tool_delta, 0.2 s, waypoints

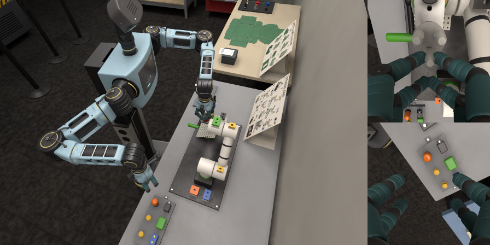R -203 821 325, 0 100 0, 61 0 -79, 58, tips 18 -37 131, 19 37 131, -19 37 131, -19 -37 131. L 58 877 701, 0 100 0, 93 0 -37, 5, tips 18 12 130, 19 -10 130, -19 -5 129, -19 5 130. Base. Camera 1896, -5 80 60, 100 6 0

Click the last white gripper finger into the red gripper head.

R500500500500499500501t500499500i500500500m500501500r500499500 L501499506500500500495t500477488i500534476m500531477r500469477
